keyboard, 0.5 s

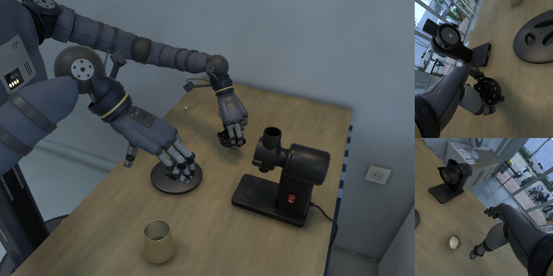R -86 430 465, 0 100 0, 99 0 -16, 96, tips 15 -12 123, 21 106 124, 4 106 125, -13 107 122, -28 104 102. L 85 650 844, 17 98 5, -31 1 95, 70, tips 15 -4 125, 24 -89 126, 6 -89 125, -10 -41 58, -21 -41 52. Base. Camera 717, 1 61 79, 100 -1 0

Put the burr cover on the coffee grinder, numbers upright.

L> r26 s42 i8 e15 l20 x15 ring 0 -1 -1 little 0 -1 -1
